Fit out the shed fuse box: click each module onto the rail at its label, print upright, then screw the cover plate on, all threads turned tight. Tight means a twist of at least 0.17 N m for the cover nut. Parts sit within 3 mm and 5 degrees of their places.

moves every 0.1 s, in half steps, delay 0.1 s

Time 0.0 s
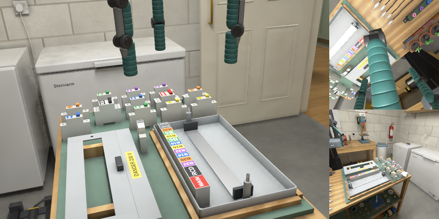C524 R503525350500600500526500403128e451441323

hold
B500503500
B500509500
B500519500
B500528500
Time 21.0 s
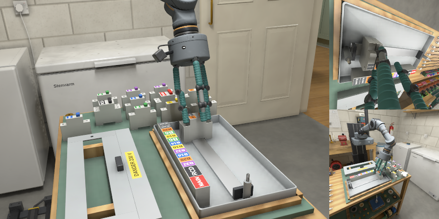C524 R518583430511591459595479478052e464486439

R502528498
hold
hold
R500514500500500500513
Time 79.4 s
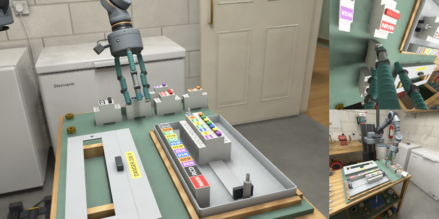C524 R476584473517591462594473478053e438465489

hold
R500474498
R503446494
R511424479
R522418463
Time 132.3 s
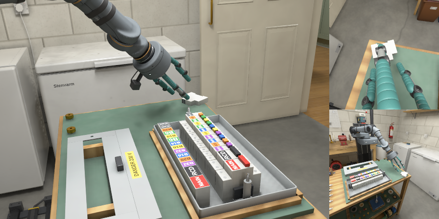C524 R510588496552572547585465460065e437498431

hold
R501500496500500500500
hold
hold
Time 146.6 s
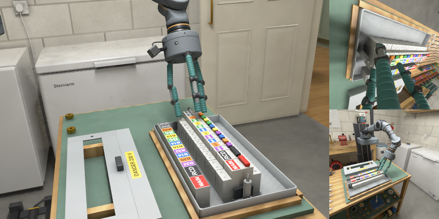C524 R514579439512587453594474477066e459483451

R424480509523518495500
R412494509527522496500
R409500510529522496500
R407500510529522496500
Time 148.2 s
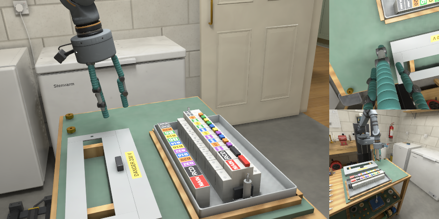C524 R461580446513599504571493430060e432452429

hold
B500497500
B500487500
B500473500
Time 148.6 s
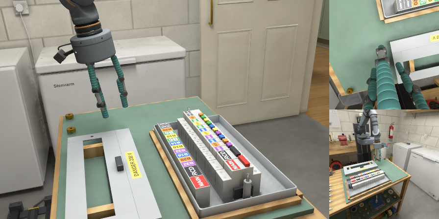C524 R461580445513599503571493429060e433452427

B500459500
B500448500
B500442501
B500440501
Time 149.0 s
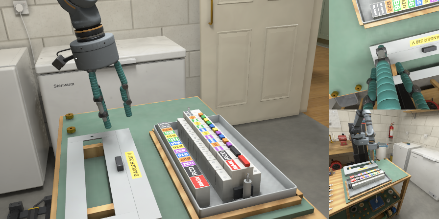C524 R466580424513599504571493429060e438452407

B500442500
B501447500
B501455500
B499467500
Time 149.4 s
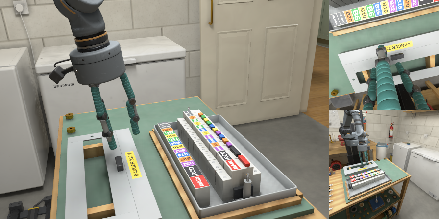C524 R473580401513599504571494430060e444452384

B499481500
hold
hold
hold
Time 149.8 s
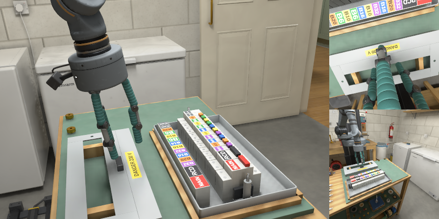C524 R474580397513599504571494430060e445452380

R500500498
hold
hold
hold
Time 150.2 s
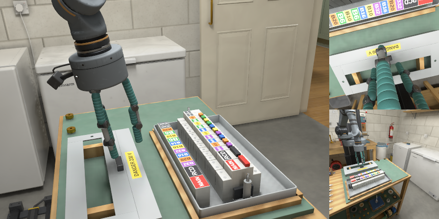C524 R474580396513599504571493430060e445452380

R504520499
R509540497
R509546497
R506540501500500500500
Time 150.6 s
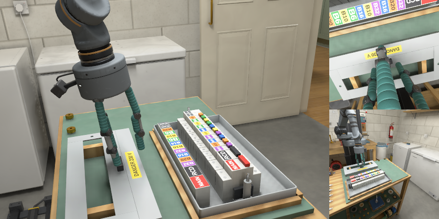C524 R475587396513599504571493430060e449458380

R504524501
R502508500
hold
hold
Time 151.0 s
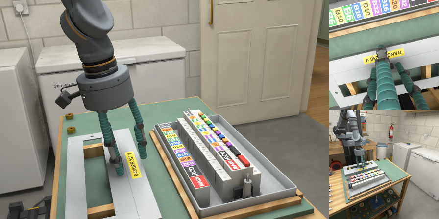C524 R475590396513599503571493430060e449461381

hold
R500500500500500500473
hold
hold
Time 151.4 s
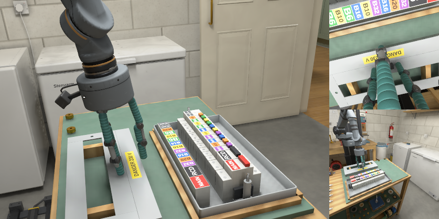C524 R475590396513599504571493430054e449461381

hold
hold
hold
hold
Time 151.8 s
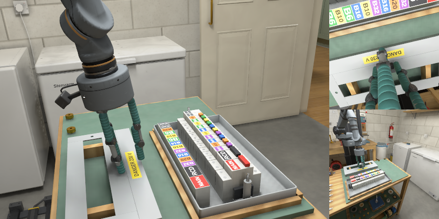C524 R475590396513599504571493430047e449461381

hold
hold
hold
R502480500
R504456501
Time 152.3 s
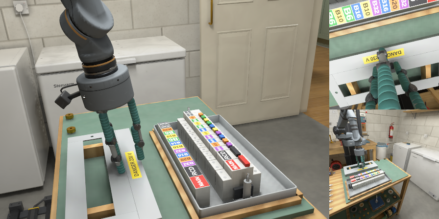C524 R476588396513599504571493430047e449459380

R517434505
R535422511e485450494
R556428521
R577440524
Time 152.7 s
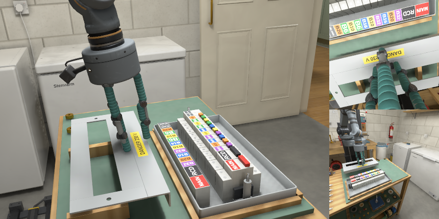C524 R483574398512599503571493430047e447450379

R593460524
R599478527
R601488530
R601492528
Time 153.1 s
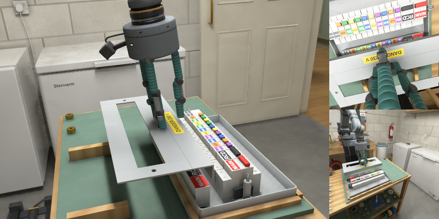C524 R504568404511599503571494430047e455455382

R601494528
R603498528
R603500528
R599502529
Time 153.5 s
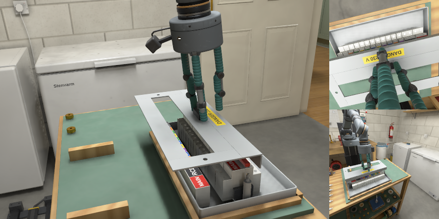C524 R526568410511599503571494430047e468468387

R581512525
R560526517501500494500
R537534510
R520532503
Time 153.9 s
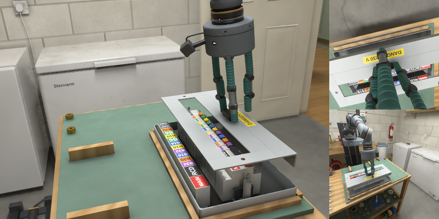C524 R539574414513599503571493430047e476483392

R508518501
hold
R498496500
hold
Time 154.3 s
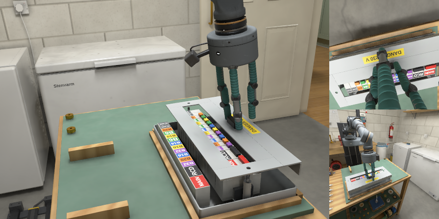C524 R540577414514599503571493430047e477485392

hold
hold
R498500500500500502500
R498504500
R500508500500500502500
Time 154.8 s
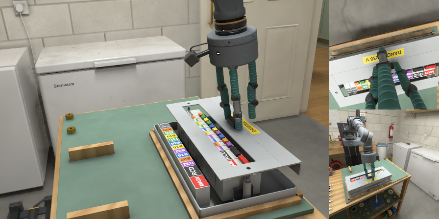C524 R540577414513599504571493430047e477486392

R500510498499500504500
R498508498
R498508500
R498508500
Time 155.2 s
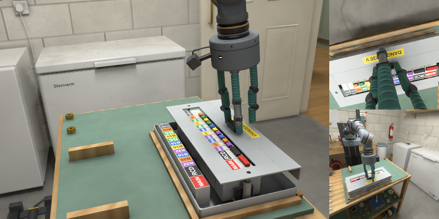C524 R540580413512599503571494430047e478489393

R498508500
R500508500
R498508500
R498508500
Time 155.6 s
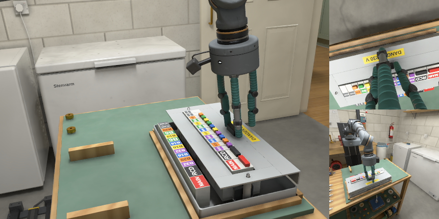C524 R540582413512599503571494430047e478490393

R498508500
R498506500
hold
R500498500
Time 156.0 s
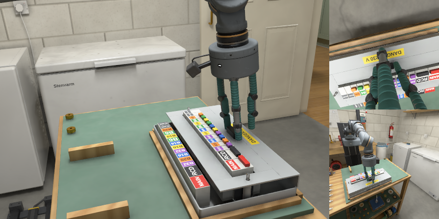C524 R540583413512599503571494430047e478491393

hold
hold
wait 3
R498500500500500500511
hold
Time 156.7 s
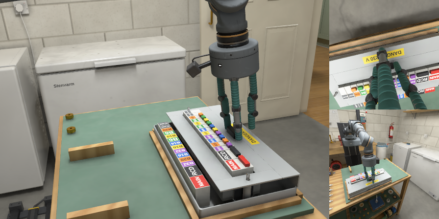C524 R540583413512599503571494430047e478491393

hold
hold
hold
hold
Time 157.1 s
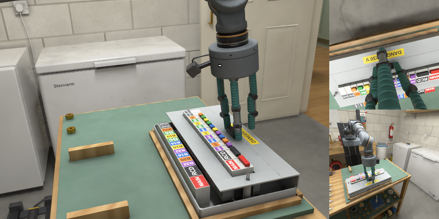C524 R540583413512599503571494430053e478491393

hold
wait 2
R500498500
R500492500
R498484500
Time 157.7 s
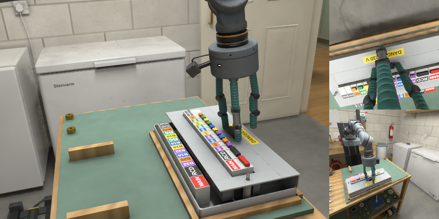C524 R540583413512599503571494430058e478490393

R496478499500500500480
R487470504
R476466511
R451474527500498502500
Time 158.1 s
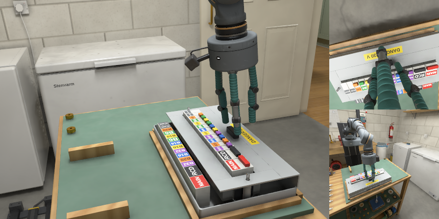C524 R538578414512599503571494430048e476483393

R425488541
R410496549499498504500
R407498551499498504500
R408500549499496504500
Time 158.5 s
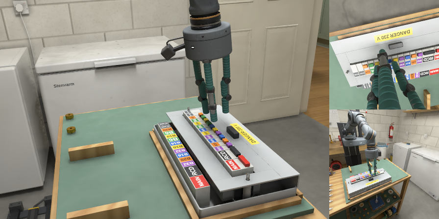C524 R522575423511599503572495431038e467471398

R408502549
R408502549499498504500
R407500551497498506500
R408500549497496506500
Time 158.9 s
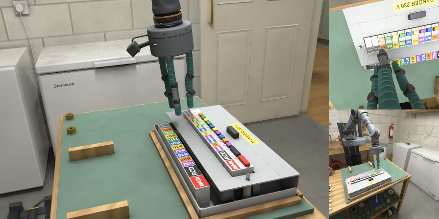C524 R502575434509600503573495432038e457464405

R407500551
R410500549499498504500
R407500551499496504500
R409500551499496504500
